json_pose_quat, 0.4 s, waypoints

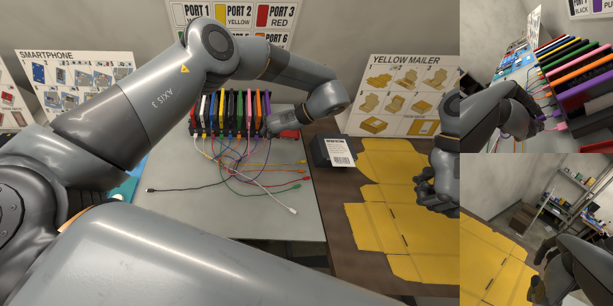R 384 -378 174, 2 -8 -100, -98 -20 -1, 8, tips 17 29 108, 25 63 109, 6 44 75, -13 40 66. L 537 6 92, 15 11 -98, 40 -92 -4, 0, tips 16 -38 123, 24 -55 125, 6 -53 124, -14 -43 56. Base. Head 18 58. Camera 116 21 577, 51 17 -84, 31 -95 0
{"right": {"position": [0.384, -0.378, 0.174], "rotation": [0.025, 0.774, -0.632, 0.035], "gripper": 0.008, "thumb": [0.017, 0.029, 0.108], "index": [0.025, 0.063, 0.109], "middle": [0.006, 0.044, 0.075], "ring": [-0.013, 0.040, 0.066]}, "left": {"position": [0.537, 0.006, 0.092], "rotation": [0.038, -0.975, -0.201, -0.085], "gripper": 0.000, "thumb": [0.016, -0.038, 0.123], "index": [0.024, -0.055, 0.125], "middle": [0.006, -0.053, 0.124], "ring": [-0.014, -0.043, 0.056]}, "base": [0.000, 0.000, 0.000], "head": [0.318, 1.005]}

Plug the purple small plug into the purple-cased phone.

{"right": {"position": [0.384, -0.377, 0.174], "rotation": [0.024, 0.776, -0.629, 0.033], "thumb": [0.017, 0.029, 0.107], "index": [0.025, 0.063, 0.108], "middle": [0.006, 0.044, 0.074]}, "left": {"position": [0.554, 0.012, 0.091], "rotation": [0.050, -0.981, -0.175, -0.068], "thumb": [0.019, -0.059, 0.115], "index": [0.023, -0.042, 0.120], "middle": [0.006, -0.042, 0.119], "ring": [-0.013, -0.042, 0.056]}, "head": [0.319, 1.005]}
